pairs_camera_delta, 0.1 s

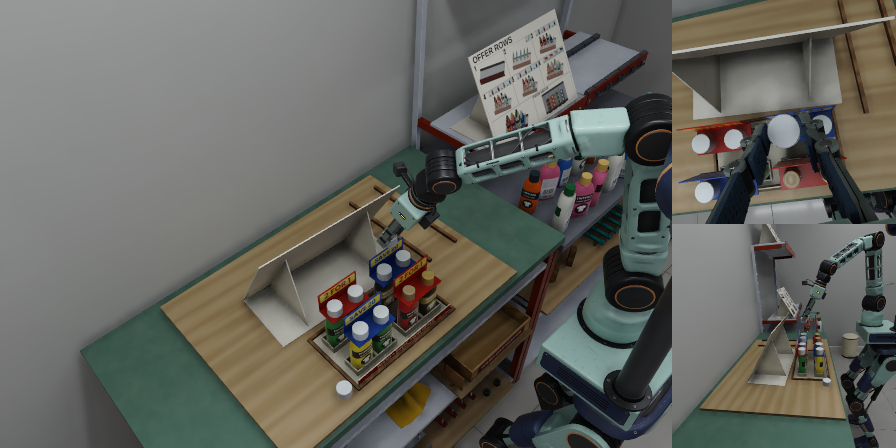R 127 24 1339, -27 43 86, 69 -54 49, 36. Base. Camera 1239, -6 -71 -70

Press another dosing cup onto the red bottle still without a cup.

position x=+26 y=+52 z=-9 rotation rx=+0.2 ry=+2.1 rz=+2.1 grip=-36 | base forward=+0 left=+0 turn_left=+0.0
